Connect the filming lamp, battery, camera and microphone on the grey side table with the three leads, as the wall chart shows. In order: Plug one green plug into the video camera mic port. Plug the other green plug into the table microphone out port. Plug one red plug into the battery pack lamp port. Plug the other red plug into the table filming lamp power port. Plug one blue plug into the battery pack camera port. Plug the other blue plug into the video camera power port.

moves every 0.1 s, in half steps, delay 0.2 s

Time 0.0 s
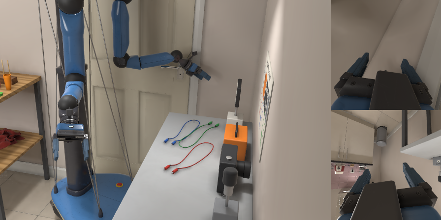C524 R420675522521556420591519537094e396646648 L565676765580559510469527591094e439646749

hold
R504500507502492511500 L493500493489492505500
R510502520506482527500 L480502484473482510500
R516504528507470541500 L473504477460472516500
R517504534509462547500 L467506471452464521500
R520504539510458548500 L462502467450458522500
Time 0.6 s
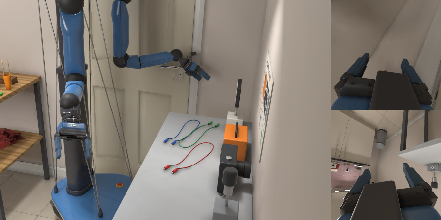C524 R421675525520561423583531546094e396646648 L562676762576564509459537583094e438646749

R522504541511454550500 L461504466450454522500
R520504539511452547500 L461504466452452521500
R520502539509450544500 L460502464455450522500
R523504540507448541500 L457502463456448521500
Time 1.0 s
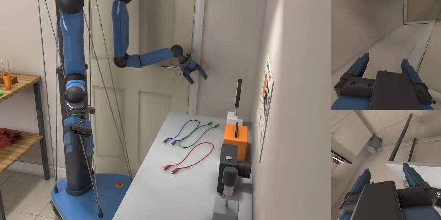C524 R426676533519574435547552572094e396646649 L554677755562578505429553546094e439646749

R522502541507446541500 L457504463458446520500
R523502543508444538500 L456504462461446518500
R524502541506444534500 L456502462463444517500
R524502541504442533500 L461500466468450516500
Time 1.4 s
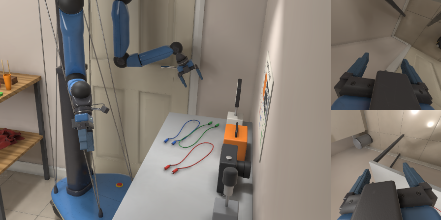C524 R430677542517583447497554584094e396646648 L545677747548588500412548496094e439646749

R524502544503440531500 L470500472475460513500
R525500546502440529500 L481500481485474507500
R526500545501440528500
R523500540501446523500 L497500499498498501500
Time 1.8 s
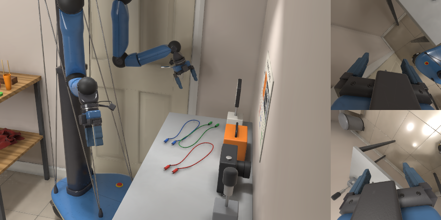C524 R436678552517589457448545572094e396646649 L537678740540592496417534456094e437646750

R518502531499456517500
R512500519499472510500
hold
hold
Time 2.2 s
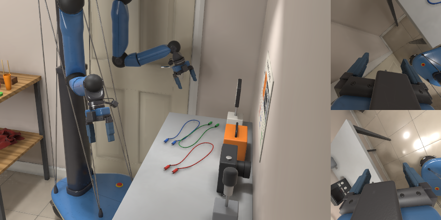C524 R440678560517591463418534546094e396646650 L536678740539592496418533454094e437646750

R500500500
hold
hold
B503496502
B508491504
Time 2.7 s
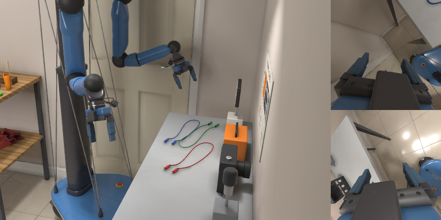C524 R441678560518592464417534545094e396646650 L536678740539592496418533454094e437646750

B514485507
L503500493 B519479510
B524473512
B528469514
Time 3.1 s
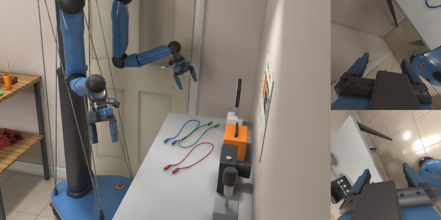C524 R445677556518591464417534543094e398646646 L537678736539592496418533453094e438646746

B532465516
B535462518
R500500500 B538460519
B539459520
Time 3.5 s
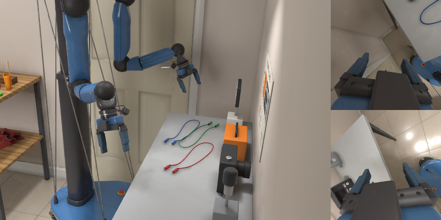C524 R458678538520592465415534540094e406646628 L542678723539592498421533449094e442646730

B540457520
B540456520
B539458520
B537460519
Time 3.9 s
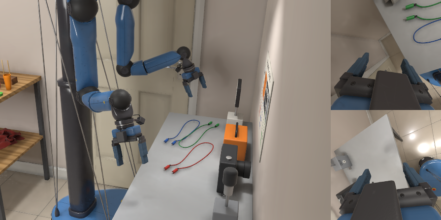C524 R476678518522592466412534534094e419646605 L549678707539592501424533444094e448646708

B534462518
B532465517
B528469514
B524474512
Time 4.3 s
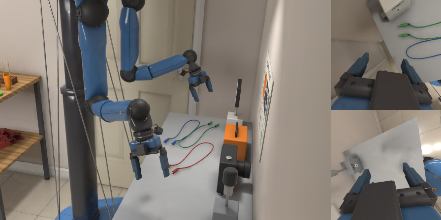C524 R495678499524592468410534529094e433646582 L556678693539592503427533440094e456646687

B519479510
B514484507
B509490504
hold
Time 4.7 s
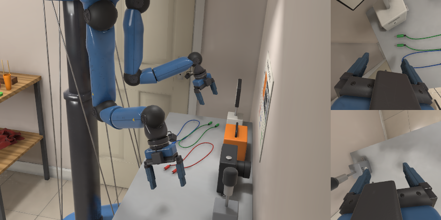C524 R507678489525592469409533526094e442646568 L561678684539592505429533437094e461646674

hold
hold
hold
hold
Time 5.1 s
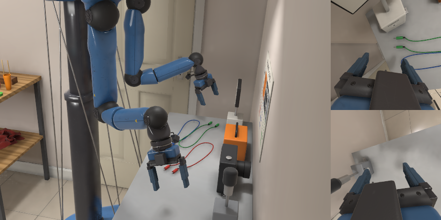C524 R508678487525592469409534526094e445646565 L562678683539592505430533437094e463646671

hold
hold
hold
hold
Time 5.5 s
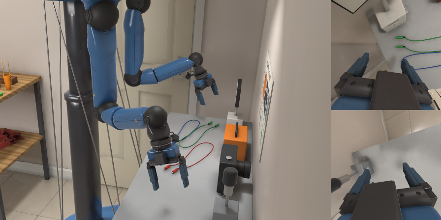C524 R508678487525592469409534526094e444646565 L562678683539592505430533437094e463646671

R510500535499486503460 L475500507
R523504568500472506460 L453500511503500501500
R528506590501462508460 L451498511
R532506601500456506500 L459498511
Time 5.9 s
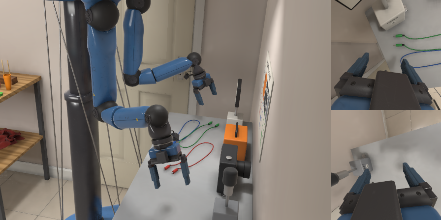C524 R510678493526592470407532519094e444646566 L558678684539592505430533437094e461646671

R535508607500454506460 L477500506
R537508608498454507460
R538508605498454505471
R536508606499454504500
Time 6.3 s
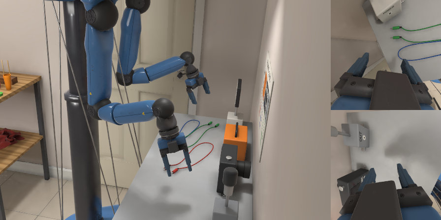C524 R517679515529593479404527487056e438646571 L551677686539592506430534437094e453645669

R536508606499456503500
R536508606498456501500
R535508608498456501500
R535508608498456501500
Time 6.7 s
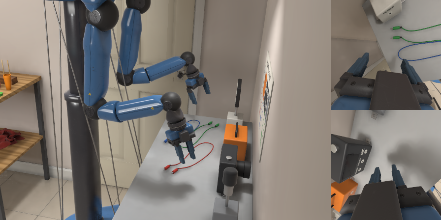C524 R526681538532594487414523455034e433645571 L551678686538592506430533437094e453645669

R536508606498456501500 L500500500
R538508605499456498500
R539508607499456496500
R537508608497456497500
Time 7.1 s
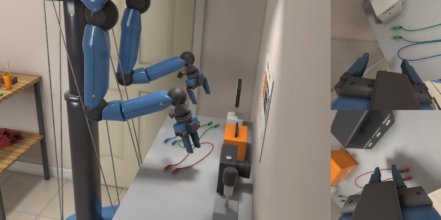C524 R533683562534594495433521429034e435646567 L551678686538592506430533437094e453645669

R537506608497458497500
R536506606497458497500
R536506606496458495500
R537508608496458495500
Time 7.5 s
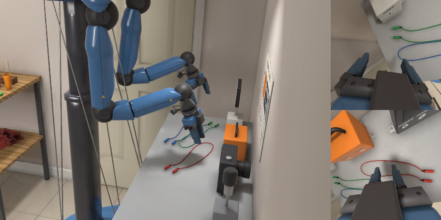C524 R541685586536593504460519410034e442646567 L551678686538592506430533437094e453645669

R537508608496460495500
R537506608495460493500
R536506606495460491500
R536506606495460491500
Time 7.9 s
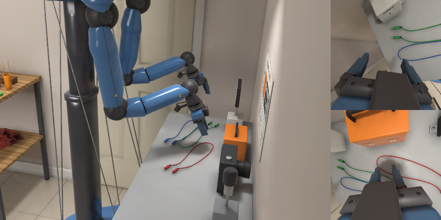C524 R549687609537592511490516402034e453645571 L551678686538592506430533437094e453645669

R536506606495462493500
R536508606495462491500
R536508606495462491500
R538506605495464491500
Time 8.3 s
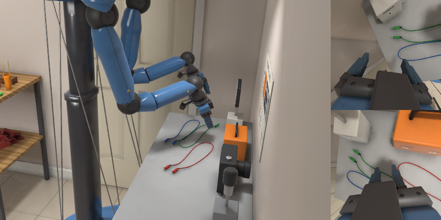C524 R557689633538591518520511403034e465643580 L551678686538592506430533437094e453645669

R538506605494464489500
R535506602494464489500
R529504585497470491500
R523502562498478494500
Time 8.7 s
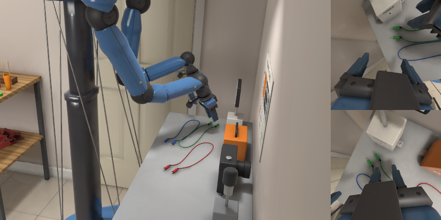C524 R565691656538589524547503412034e477636592 L551678686538592506430533437094e453645669

R512500532499490496500
hold
hold
hold
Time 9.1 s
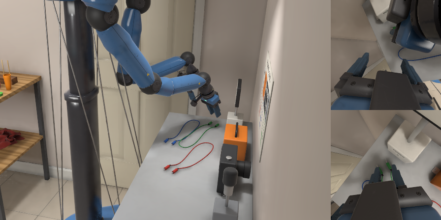C524 R569691668539588527558500419034e485629601 L551678686538592506430533437094e453645669

R502500499
hold
hold
hold
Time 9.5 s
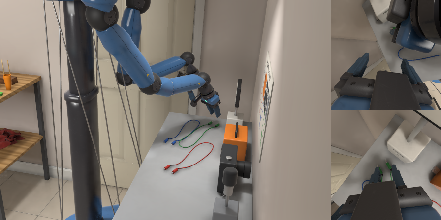C524 R569691667539588527558500419034e485629601 L551678686538592506430533437094e453645669

R506520500502500499500
R513544500503500497500
R515554499503500497500
R513550502 L500500500
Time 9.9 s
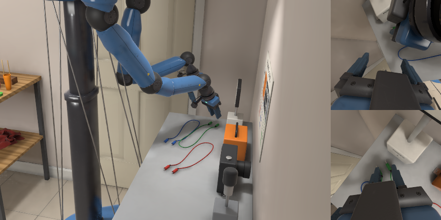C524 R570695667539588528558500419034e486628601 L551678686538592506430533437094e453645669

R507542502
R503528501
R500514500
hold
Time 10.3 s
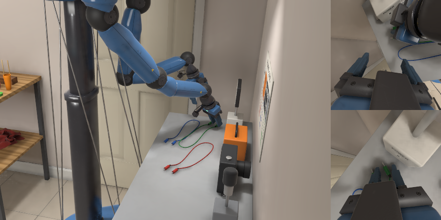C524 R572705668540587529558500419034e491623604 L551678686538592506430533437094e453645669

hold
R499498498500500500466
hold
R500500500
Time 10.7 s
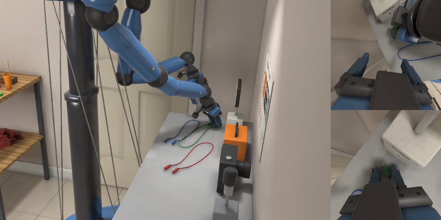C524 R572706667540587529558500419034e492622605 L551678686538592506430533437094e453645669

hold
hold
hold
hold
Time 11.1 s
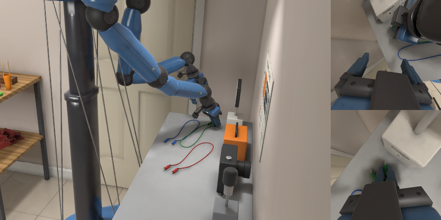C524 R572706667540587529558500419012e492622605 L551678686538592506430533437094e453645669

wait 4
R500494500
R496468495500508500500
R493440486501516502500
R486428462499520504500
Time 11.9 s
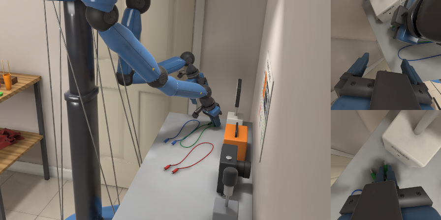C524 R572706667540587529558500419011e491622605 L551678686538592506430533437094e453645669

R479430437499522504500
R476450415500522506500
R474468401502520506500
R474478394502518506500
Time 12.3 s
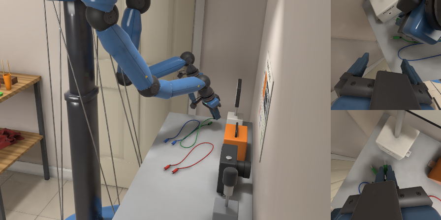C524 R569691660542588523546502411011e482632597 L551678686538592506430533437094e453645669

R472482393502518506500
R472484393499520504500
R471488391499520503500
R471492391499520503500
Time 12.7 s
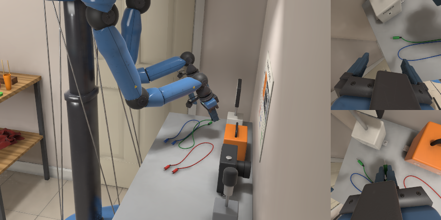C524 R564686640541589520535505406011e471640584 L551678686538592506429533437094e453645669

R473496391499522503500
R472502389498522501500
R472506389496522499500
R473508391496522499500
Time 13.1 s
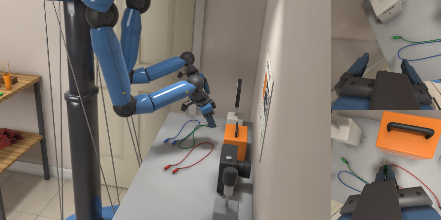C524 R557683613542590513518506402011e460644574 L551678686538592506430533437094e453645669

R473510391497522497500
R473512391496522495500
R473512391494522496500
R473514391494522496500
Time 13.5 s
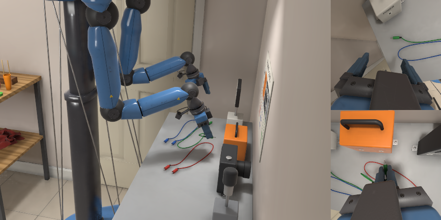C524 R551685589544590504502504400011e448646568 L551678686538592506430533437094e453645669

R474516394496522495500
R479516412496520495500
R482512434496514495500
R491506463497508497500
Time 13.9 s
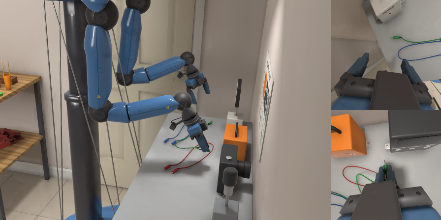C524 R545688565547588495486502401011e438646567 L551678686538592506430533437094e453645669

hold
hold
hold
hold
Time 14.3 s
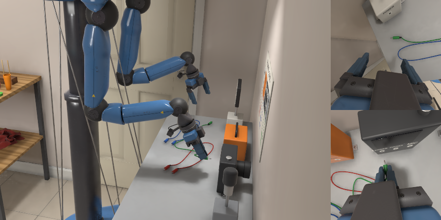C524 R543689556548587490478500402011e435646567 L551678686538592506430533437094e453645669

R500508470
R498518443
R499524428
R500526423
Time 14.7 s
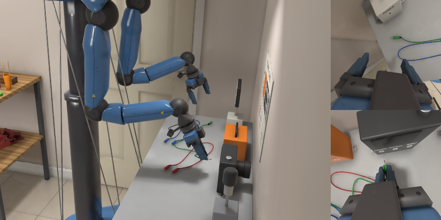C524 R543690554548587489479500402011e435646568 L551678686538592506430533437094e453645669

R502524429
R509518442
R515510465
R520504484
